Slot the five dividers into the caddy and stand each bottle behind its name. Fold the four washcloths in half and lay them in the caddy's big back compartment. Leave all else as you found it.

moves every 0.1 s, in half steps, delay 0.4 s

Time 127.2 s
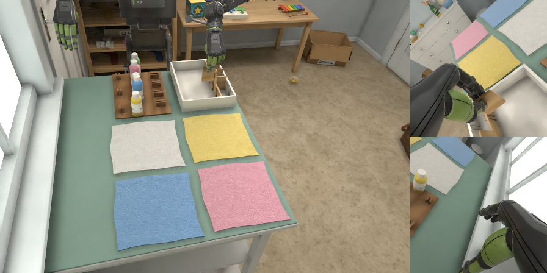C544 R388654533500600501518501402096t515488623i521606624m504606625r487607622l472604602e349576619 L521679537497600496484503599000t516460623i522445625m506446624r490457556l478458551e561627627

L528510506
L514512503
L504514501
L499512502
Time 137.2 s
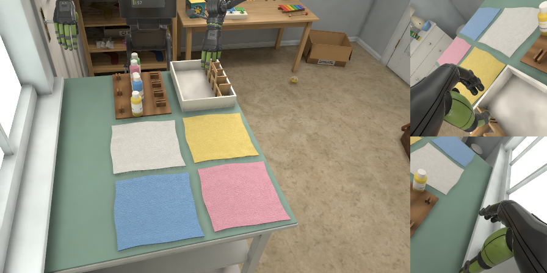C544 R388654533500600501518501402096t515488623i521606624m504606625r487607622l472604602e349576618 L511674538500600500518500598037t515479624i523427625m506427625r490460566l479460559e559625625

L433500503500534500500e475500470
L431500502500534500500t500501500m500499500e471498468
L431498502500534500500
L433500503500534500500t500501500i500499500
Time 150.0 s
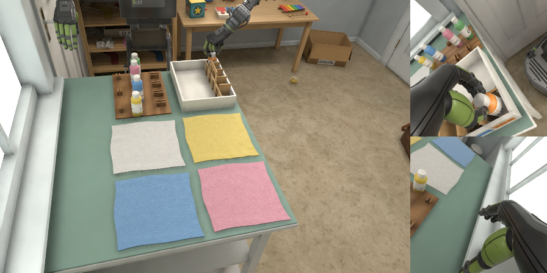C544 R388654533500600501518501402096t515488623i521606624m504606625r487607622l472604602e349576618 L525692590500600500597500524019t515470624i523436625m506436625r490457555l478458551e574642662

hold
hold
Lt502486496i499508498m500506498
Lt501495499i500503499m500502499
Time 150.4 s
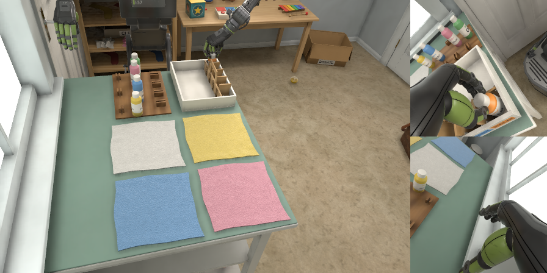C544 R388654533500600501518501402096t515488623i521606624m504606625r487607622l472604602e349576618 L525693590500600500597500524019t515470624i523436625m506436625r490457555l478458551e574642662

Lt500501500i500499500m500499500
Lt500503500i500497500m500497500
Lt500505500i499495500m500495500
Lt500507500i500492500m500492500r500502504l501502504
Li500494500l500501503
Lt500503500i500497500m500497500r500502507l501502506
L497496501r500500504l500501503
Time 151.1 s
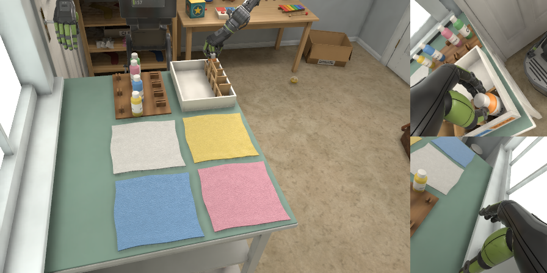C544 R388654533500600501518501402096t515488623i521606624m504606625r487607622l472604602e349576618 L525693590500600500597500524024t515473624i524434625m506434625r490457555l478458551e574642662

L497486501r500500503l500500503
L497474501m500500501r500500502l500500502
L499468502e501488498
L499466502t500501500i500499500m500499500r500500502
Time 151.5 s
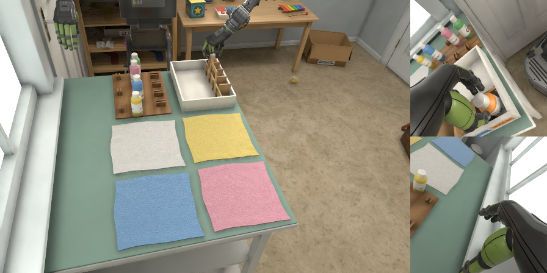C544 R388654533500600501518501402096t515488623i521606624m504606625r487607622l472604602e349576618 L525693590500600500597500524037t515479624i524427625m506427625r490459560l478460554e574642662

L499458502r500500502l500500501
L497450501m500499500
L497444501m500499500r500501501
L499446502l501500501
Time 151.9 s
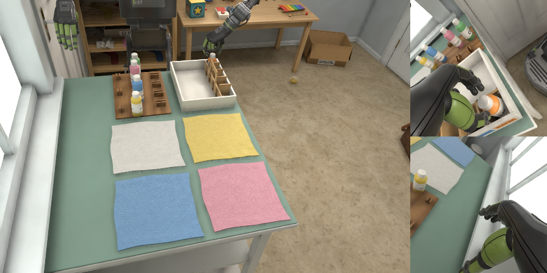C544 R388654533500600501518501402096t515488623i521606624m504606625r487607622l472604602e349576618 L525689590500600500597500524037t515479624i523427625m506427626r490459564l478460558e574641662

L499466502
hold
hold
hold
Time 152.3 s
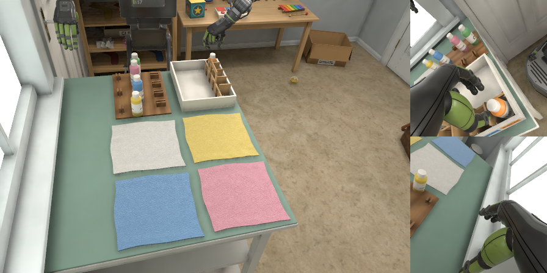C544 R388654533500600501518501402096t515488623i521606624m504606625r487607622l472604602e349576618 L525679590500600500597500524038t514480624i523426625m506426625r490459566l478460559e574639662

hold
L487498489500496500500
L474496473500492500500t501501500i500499500
L458496457500486500500
Re500502500 L449496443500482500500e489490443
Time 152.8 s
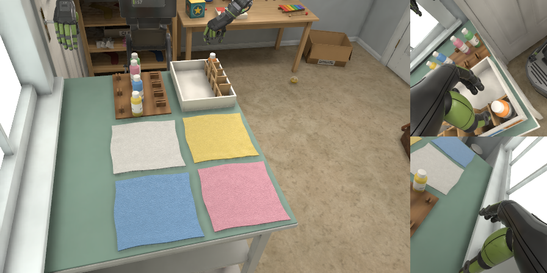C544 R389654533500600501518501402096t515488623i521606624m504606625r487607622l472604602e349576618 L525675590500600500597500524039t514480624i523426625m506426625r490460566l479460560e574638661

L442496438500482500500
L442496438498482499500m500499500
L443498441498482499500
L443496441498480499500
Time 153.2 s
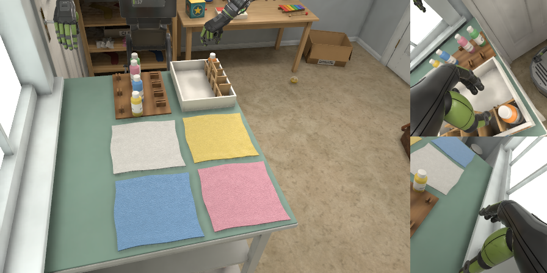C544 R389654533500600501518501402096t515488623i521606624m504606625r487607622l472604602e349576618 L520675584500600500596500529039t515480624i523426625m506426625r490460566l479460560e573638655

L443496441500480500500
L443496441500482500500t500501500i500499500e468484437
L445496440497482501500
L445496440497480501500
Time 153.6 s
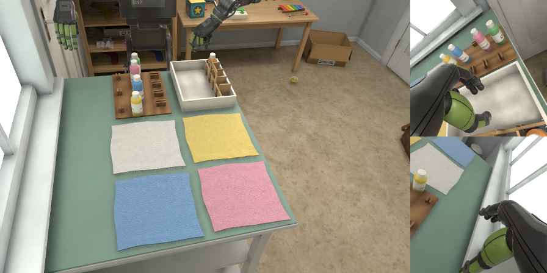C544 R388654533500600501518501402096t515488623i521606624m504606625r487607622l472604602e349576618 L506675569500600501590500544040t515480624i523426625m506425625r490460566l479460560e567636638

L445496440498480499500
L445496441498482499500
L443496441498482499500
L444496439498482499500
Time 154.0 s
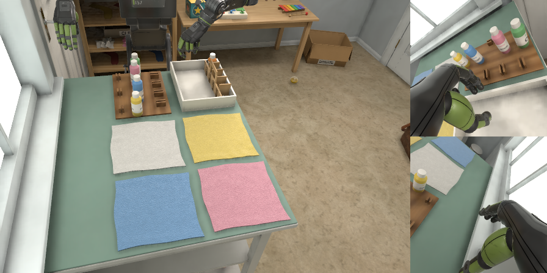C544 R388654533500600501518501402096t515488623i521606624m504606625r487607622l472604602e349576618 L496675557499600501584500555041t515481624i523425625m506425625r490460566l479460560e562634627

L445496440498482499500
L445496441498482499500t500501500m500499500e439484452
L445496441498480499500
L447496440497480501500
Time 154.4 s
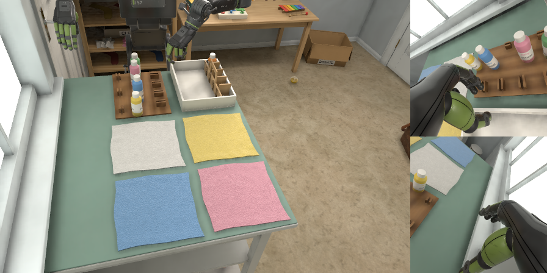C544 R388654533500600501518501402096t515488623i521606624m504606625r487607622l472604602e349576619 L482675542500600501574499567041t515481624i523425625m506425625r490460566l479460560e549631611

L447496440497482501500
L447496440498482499500i500499500
L445496440498482499500
L447498442498482499500
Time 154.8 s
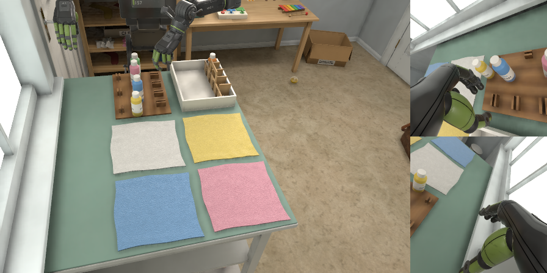C544 R388654533500600501518501402096t515488623i521606624m504606625r487607622l472604602e349576619 L469674528500600501564499577042t515482624i523425625m506424625r490460566l479460560e534629601

L454502451498484499500
L466506460498486499500
L477512470498490499500
L484518479497494501500
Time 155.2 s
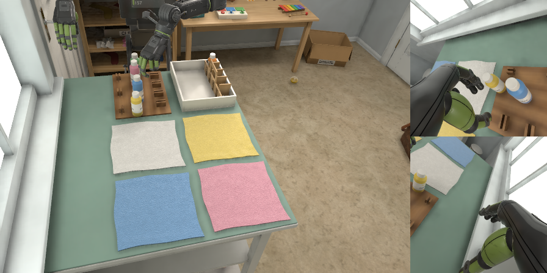C544 R388654533500600501518501402096t515488623i521606624m504606625r487607622l472604602e349576619 L459674516499600501554499584043t515482624i523424625m506424625r490460566l479460560e521629595

L487520483497496501500
L488518485498496499500
L489514490500496500500
L492510493
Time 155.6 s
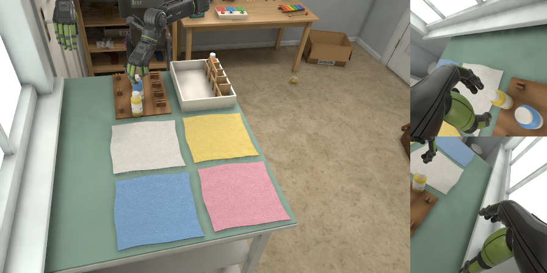C544 R388654533501600501518501402096t515488623i521606624m504606625r487607622l472604602e349576619 L450676507500600501545499589043t515482624i523424625m506424625r490460566l479460560e504630591

L497504497
hold
hold
hold
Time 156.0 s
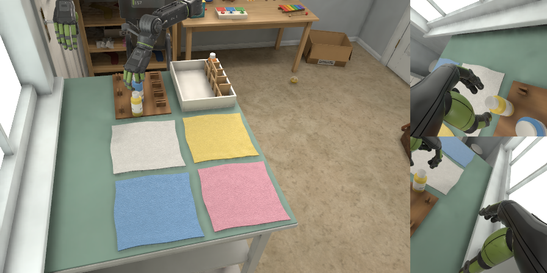C544 R388654533500600501518501402096t515488623i521606624m504606625r487607622l472604602e349576619 L447680503500600501543499590043t515482624i523424625m506424625r490460566l479460560e497633590

hold
hold
L503498503
L505498504
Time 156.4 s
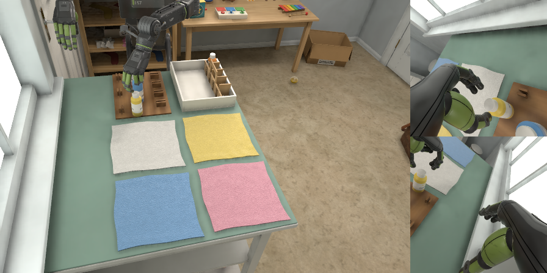C544 R388654533501600501518501402096t515488623i521606624m504606625r487607622l472604602e349576619 L447681502499600501542500591043t515482624i523424625m506424625r490460566l479460560e495634590

hold
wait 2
L501504504i500501500
L501512504
L503520503t500495500i500502500m500503500r500500499l500500499
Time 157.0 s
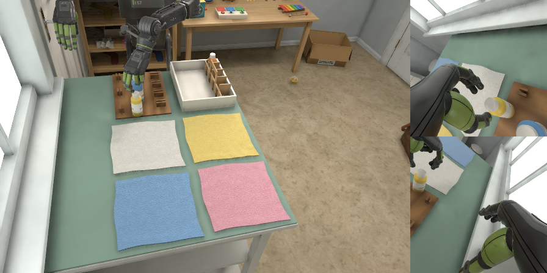C544 R388654533501600501518501402096t515488623i521606624m504606625r487607622l472604602e349576619 L447681502500600501542500591043t515482624i523424625m506424625r490460566l479460560e495634590

L503524503t500500501i501500500m500501500r499500500l500501500e498510499
L503526503t500496500i500502500m500502500e496506499
L503526503t500501500i500501500r500500501e496512499
L501520503
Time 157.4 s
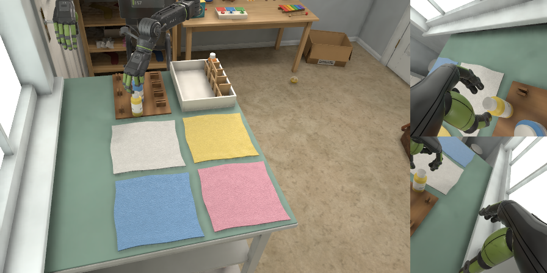C544 R388654533501600501518501402096t515488623i521606624m504606625r487607622l472604602e349576619 L447684502500600501542499591043t515482624i523425625m506424625r490460566l479460560e495635590

L501516503
Lm500499500
hold
Lt500495500i500506500m500506500
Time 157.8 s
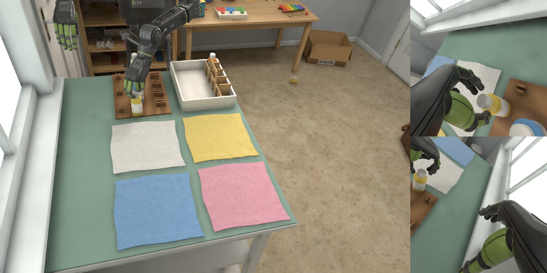C544 R388654533501600501518501402096t515488623i521606624m504606625r487607622l472604602e349576619 L447690502499600501542499591039t515480624i524426625m506426625r490460566l479461560e496638590

Lt500489500i500512500m500512500
Lt500489500i500512500m500512500
Lt500491500i500506500m500505500
Lt500501500i500501500
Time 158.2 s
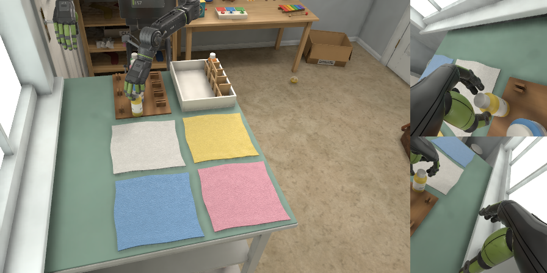C544 R388654533501600501518501402096t515488623i521606624m504606625r487607622l472604602e349576619 L447691502499600501542499591040t515480624i524426625m506426625r490460566l479461560e495638590

Lt501493498i499504499m500504498r500499498l500499499
Lt501485495i498509497m499508496r500500497l501500497
Lt502479493i498511496m499510496
Lr500500497l501500497
Lt502480493i499512496m500511496r500500497l501500497
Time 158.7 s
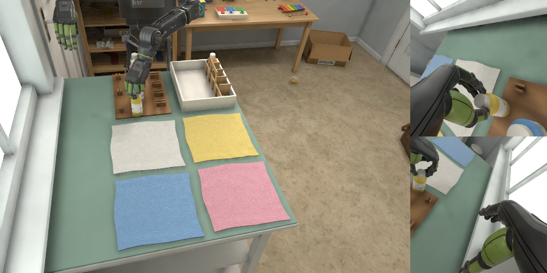C544 R388654533501600501518501402096t515488623i521606624m504606625r487607622l472604602e349576619 L447691502499600501542500591022t515472625i524436626m506435626r490460566l479461560e495638590

Lr500500497
Lr500500497l500500498
Lr500500497l500500498
hold
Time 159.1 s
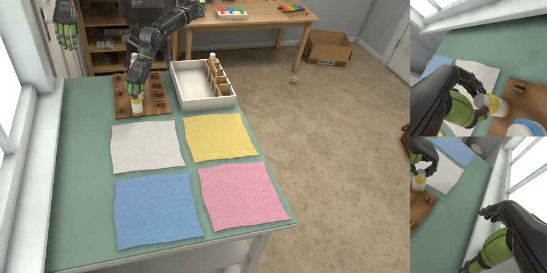C544 R388654533501600501518501402096t515488623i521606624m504606625r487607622l472604602e349576619 L447691502499600501542499591019t515471624i523437625m506437625r490460563l479461557e495638590

Lr500499498l500499498
hold
L502494505
L502492505r499499499l500499499
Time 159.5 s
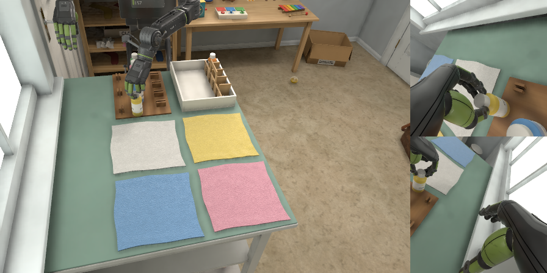C544 R388654533501600501518501402096t515488623i521606624m504606625r487607622l472604602e349576619 L447691502499600501542499591019t515471624i525438625m506437625r491460559l479461554e495638590

L503486503
L501480503
L503474503r500499499l500499499
L507468505
L512460507
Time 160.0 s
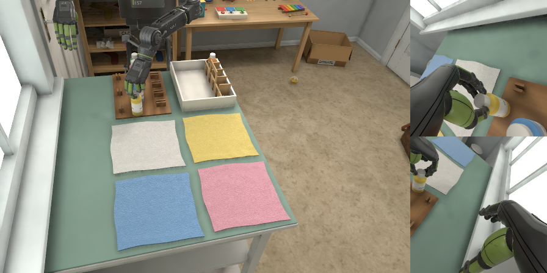C544 R388654533501600501518501402096t515488623i521606624m504606625r487607622l472604602e349576619 L447691502500600501542499591019t515471624i525438625m506437625r490459557l479459551e496638590

L517452506
L521446508
L524446509
L529448513
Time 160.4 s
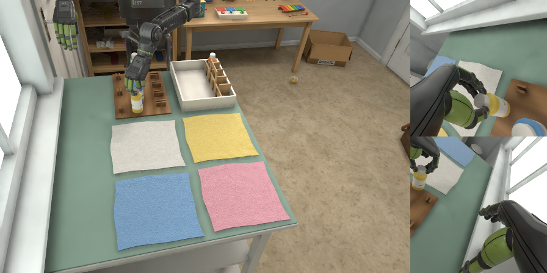C544 R388654533501600501518501402096t515488623i521606624m504606625r487607622l472604602e349576619 L448686502500600501542500591019t515471624i525438625m506437625r490458556l478458551e496636590

L535454519
L545460527e557472512
L555470537
L563478544
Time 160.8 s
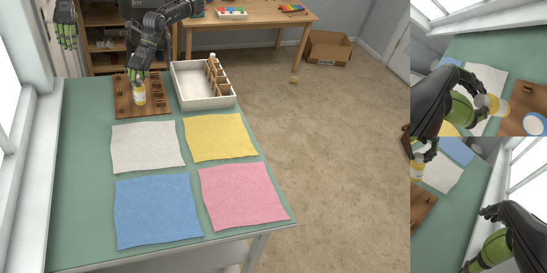C544 R388654533501600501518501402096t515488623i521606624m504606625r487607622l472604602e349576619 L452674503499600500542500591019t515471624i525438625m506437625r490458556l478458550e502629591

L567482550
L569482551
L567482550e572488537
L567482550e567488539
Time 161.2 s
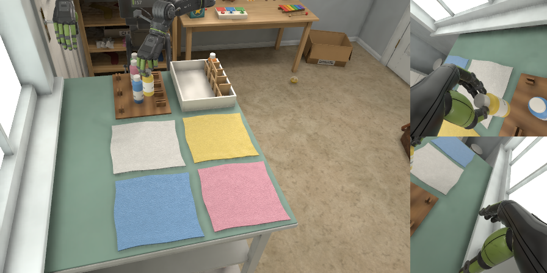C544 R388654533501600501518501402096t515488623i521606624m504606625r487607622l472604602e349576619 L462667509500600500542500591019t515471624i525438625m506437625r490458556l478458550e518624595

L569482551e565494543
L569484551e564498547
L569482551502500501500e557498547
L567482550e553500547
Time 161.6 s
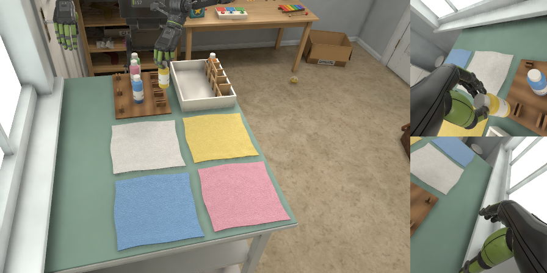C544 R388654533501600501518501402096t515488623i521606624m504606625r487607622l472604602e349576619 L475664518500600500542500591019t515471624i525438625m506437625r490458556l478458550e532623601

L568484548e552504551
L566484546e546504549
L566486541e540506547
L562490533e534508542
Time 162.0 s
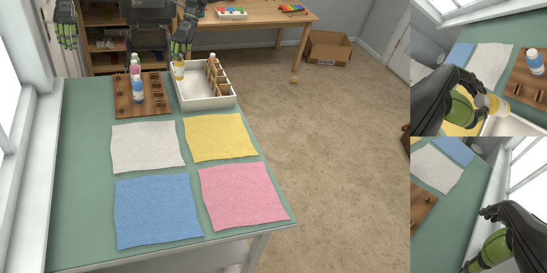C544 R388654533501600501518501402096t515488623i521606624m504606625r487607622l472604602e349576619 L492660530500600500542500591019t515471624i525438625m506437625r490458556l478458550e549622614

L559494526e526506535
L557496519
L554498516
L555498514
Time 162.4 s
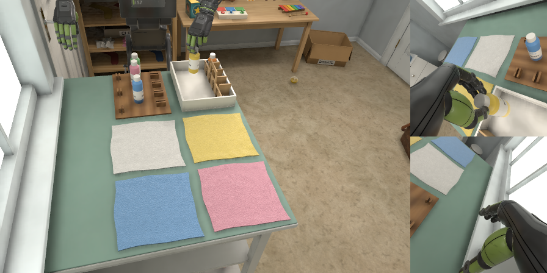C544 R388654533501600501518501402096t515488623i521606624m504606625r487607622l472604602e349576618 L505658538500600500542500591019t515471624i525438625m506437625r490458556l478458550e556622622

L555498514
L557498514
L554498516
L548498513
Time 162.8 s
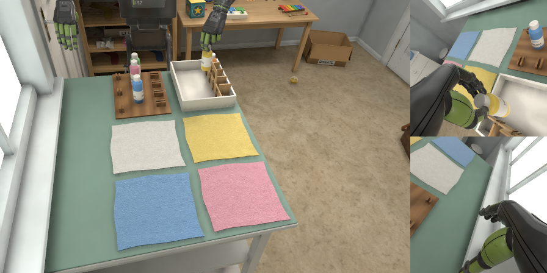C544 R388654533500600501518501402096t515488623i521606624m504606625r487607622l472604602e349576618 L517657542500600500542500591019t515471624i525438625m506437625r490458556l478458550e562624630

L541500511
L529504508
L517504506
L508502503
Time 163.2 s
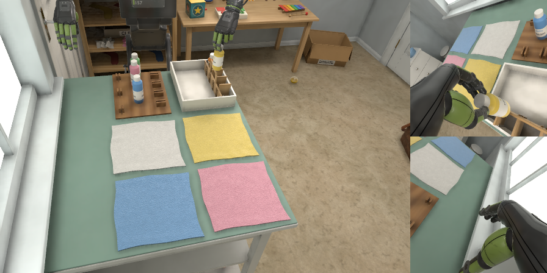C544 R388654533500600501518501402096t515488623i521606624m504606625r487607622l472604602e349576619 L531658545500600500542500591019t515471624i525438625m506437625r490458556l478458550e566627636

L501500503
hold
hold
hold
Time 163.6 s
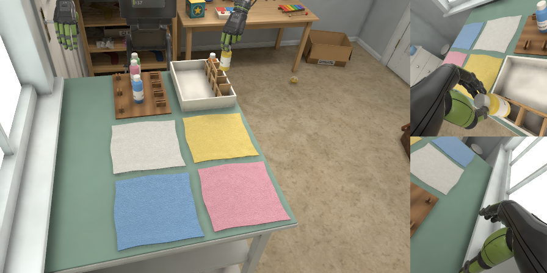C544 R389654533500600501518501402096t515488623i521606624m504606625r487607622l472604602e349576618 L536659546500600500542500591019t515471624i525438625m506437625r490458556l478458550e567628638

hold
L497496501
L496496501
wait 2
L497498501
hold
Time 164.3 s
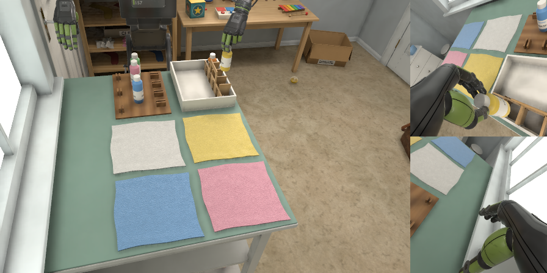C544 R388654533500600501518501402096t515488623i521606624m504606625r487607622l472604602e349576618 L537659546500600500542500591019t515471624i525438625m506437625r490458556l478458550e567628638

hold
L497500501
L497502501e499492502
L497506501t503480494i497512496r500499500e500498500
L497510501e501506498
L497518501e501506498
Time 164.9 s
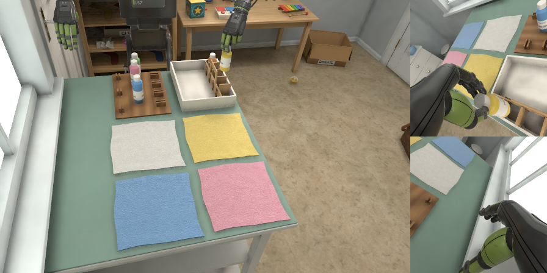C544 R388654533500600501518501402096t515488623i521606624m504606625r487607622l472604602e349576618 L536659546500600500542500591019t515471624i525438625m506437625r490458556l478458550e567628637

L498522499
L499530502
L499536502
L499536502
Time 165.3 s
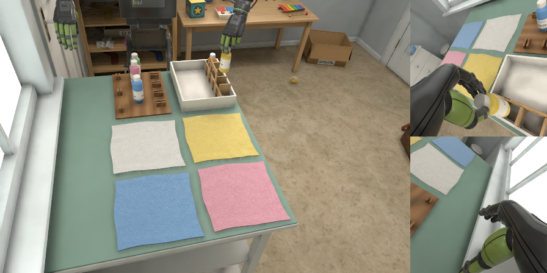C544 R388654533500600501518501402096t515488623i521606624m504606625r487607622l472604602e349576618 L536662546500600500542500591019t516471624i524438625m506438625r490457556l478458550e567629638

L499538502
L499538502
L499538502
L499536502
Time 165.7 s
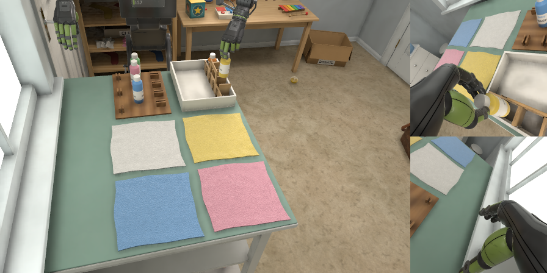C544 R388654533500600501518501402096t515488623i521606624m504606625r487607622l472604602e349576618 L536668546500600501542500591019t516472624i524438625m506438625r490457556l478458550e567631638

L499536502
L497536501
L497536501t501479493m500509496
L499532504e500506500
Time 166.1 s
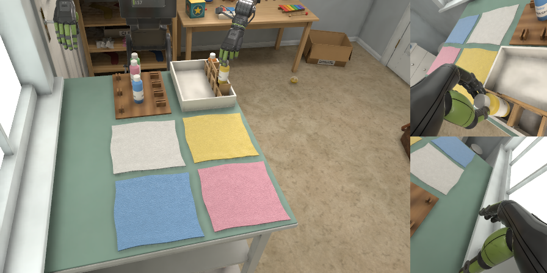C544 R388654533500600501518501402096t515488623i521606624m504606625r487607622l472604602e349576618 L536678546500600501542500591019t516472624i524438625m506438625r490457556l478458550e568635639

L499524504e500502500
L499514502
L499510502
L497506501
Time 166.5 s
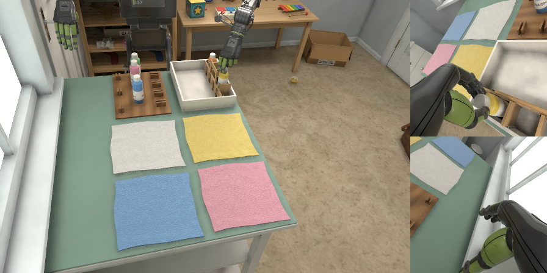C544 R388654533500600501518501402096t515488623i521606624m504606625r487607622l472604602e349576618 L536685546499600501542500591019t516472624i524438625m506438625r490457556l478458550e568637639

L497506501
L499506502
hold
L499500502
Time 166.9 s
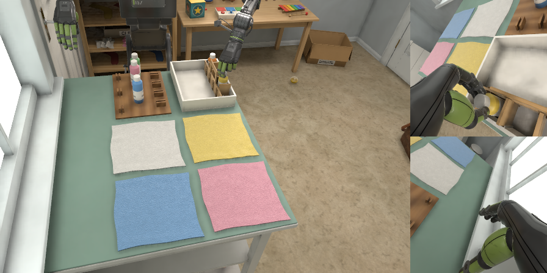C544 R388654533500600501518501402096t515488623i521606624m504606625r487607622l472604602e349576618 L536690546499600500542500591019t515472624i524438625m507438625r490457556l478458550e568638639

hold
hold
hold
L499502502t501489497i499506498m500505498
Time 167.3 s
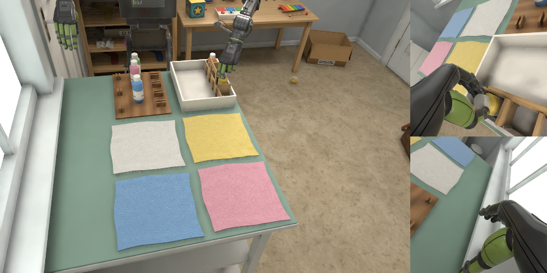C544 R388654533500600501518501402096t515488623i521606624m504606625r487607622l472604602e349576618 L535691546499600500542500591019t515472624i524438625m507438625r490457556l478458550e568638639

Lt499500500i500501500m500501500
Lt500502500i500498500m500498500
Lt500504500i500496500m500496500
Lt500507500i500490500m500490500r500501502l500501501
Lt500507500i500490500m500491500r500503503l501502505
Lt500503500i500494500m500494500r500502506l500501504
Li500499500l501502504
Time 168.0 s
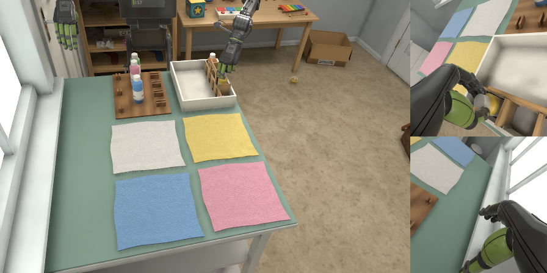C544 R388654533500600501518501402096t515488623i521606624m504606625r487607622l472604602e349576618 L535691546499600500542500591022t515474624i524437625m507437625r490457556l478458550e568638639

L499488502r500500503l500501504
L499478502r500500502l501501504
L499470502r500500502l500499503
L499470502r500500502l500500502
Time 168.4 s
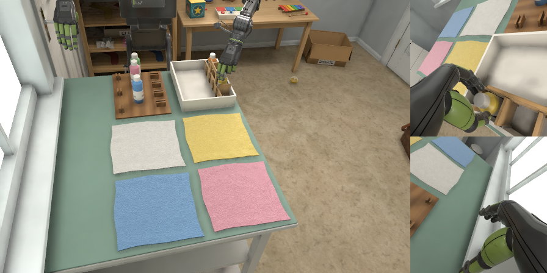C544 R389654533500600501518501402096t515488623i521606624m504606625r487607622l472604602e349576618 L536692546499600501542500591038t515480624i524427625m507427625r490460559l479460554e568638639

L499464502t500501500i500499500m499499500r500500502l500500501
L497454501r500500502
L497448501
L499446502i500499500
